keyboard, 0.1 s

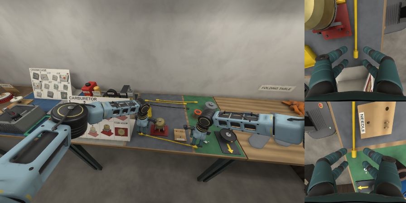R 264 602 316, 0 100 0, 25 0 97, 36, tips 19 -26 131, 19 26 131, -19 26 131, -19 -26 131. L -58 603 398, 0 100 -1, -26 -1 -96, 35, tips 19 26 131, 19 -26 131, -19 -26 131, -19 26 131. Base. Camera 676, 0 66 75, 100 0 0

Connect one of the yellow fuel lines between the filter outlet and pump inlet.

R> a1 f3 x2 thumb 0 2 -1 index 0 -3 -1 middle 0 -3 -1 ring 0 2 -1 L> f3 x1 thumb 0 -1 -1 index 0 3 -1 middle 0 3 -1 ring 0 -3 -1
